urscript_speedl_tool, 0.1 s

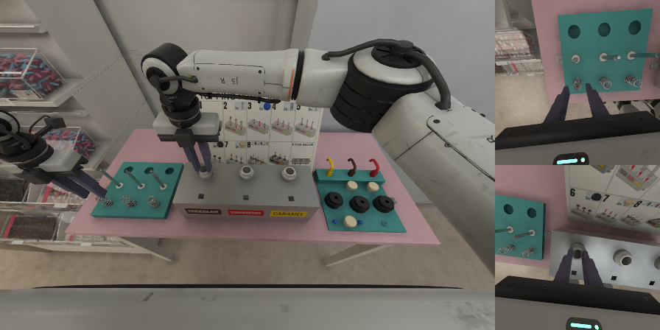R -127 375 288, 0 100 0, 100 0 -2, 23. L -463 441 237, 0 100 0, 100 0 6, 40. Base. Head 0 52. Camera 515, 0 79 61, 100 0 0

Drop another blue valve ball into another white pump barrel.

speedl(in_tool([-0.012, 0.111, -0.070, 0.00, 0.00, 0.35]), a=5) # right
rq_move(210) # right
speedl(in_tool([0.000, 0.000, 0.000, 0.00, 0.00, 0.00]), a=5) # left
rq_move(175) # left
set_base([0.000, 0.000, 0.00])
set_head([0.00, 0.00])
